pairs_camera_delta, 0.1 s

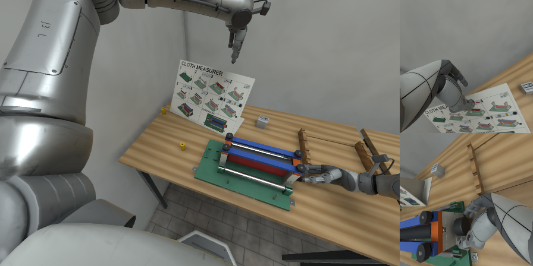R 386 158 525, -93 18 32, 31 -7 95, 63, tips 12 11 134, 25 90 135, 7 91 135, -11 44 70. L 149 -317 573, 0 68 73, -35 69 -64, 24, tips 14 -23 134, 16 -79 136, 7 -47 80, -11 -43 71. Base. Camera 547, 0 -68 -73

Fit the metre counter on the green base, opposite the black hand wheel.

R: position x=+21 y=-20 z=-15 rotation rx=+0.3 ry=+1.7 rz=-1.8 grip=-1 thumb thumb_x=+0 thumb_y=+1 thumb_z=+0 ring ring_x=+0 ring_y=+0 ring_z=+1 | L: position x=+0 y=+0 z=+0 grip=-1 thumb thumb_x=+0 thumb_y=+0 thumb_z=+0 index index_x=+0 index_y=+0 index_z=-1 middle middle_x=+0 middle_y=+0 middle_z=+0 ring ring_x=+0 ring_y=+0 ring_z=+0
